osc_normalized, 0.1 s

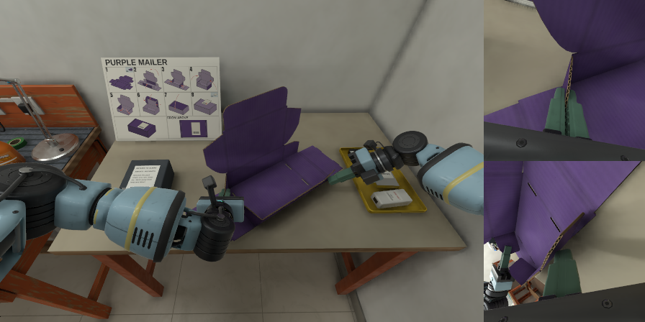R 565 -278 50, 3 75 -66, 0 -66 -75, 0. L 519 46 47, 84 -4 -54, -3 -100 3, 2. Base. Head 0 47. Camera 172 -1 556, 68 0 -73, 0 -100 0

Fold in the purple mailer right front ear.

[0.045, 0.095, -0.012, 0.000, 0.000, 0.000, 1.00, 0.000, 0.000, 0.000, 0.000, 0.000, 0.000, 1.00, 0.000, 0.000, 0.000, 0.000, 0.000]
